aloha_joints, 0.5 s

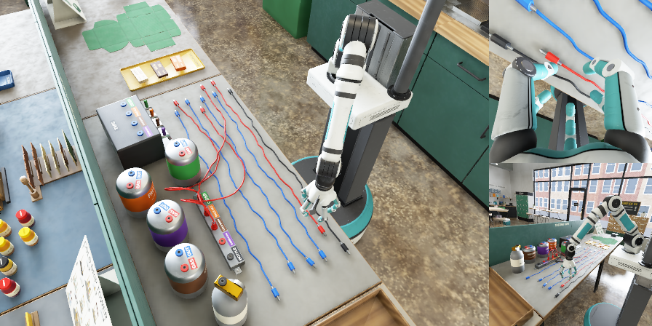R joints -46 40 107 0 33 154, 416 370 86, 0 0 -100, -31 -95 0, 74, tips 0 -45 146, 43 -14 147, 27 36 146, -27 36 146, -43 -14 146. Torso joints 747. Base. Camera 1008 910 1285, -30 -56 -78, -88 47 0
[-0.803, 0.706, 1.863, -0.003, 0.567, 2.695, 0.47, 0.000, -0.045, 0.146, 0.043, -0.014, 0.147, 0.027, 0.036, 0.146, -0.027, 0.036, 0.146, -0.043, -0.014, 0.146, 0.747, 0.000, 0.000, 0.000]

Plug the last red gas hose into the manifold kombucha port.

[-0.807, 0.815, 1.790, -0.003, 0.530, 2.697, 0.37, 0.000, -0.036, 0.146, 0.032, -0.011, 0.147, 0.021, 0.029, 0.146, -0.020, 0.029, 0.146, -0.034, -0.011, 0.146, 0.747, 0.000, 0.000, 0.000]
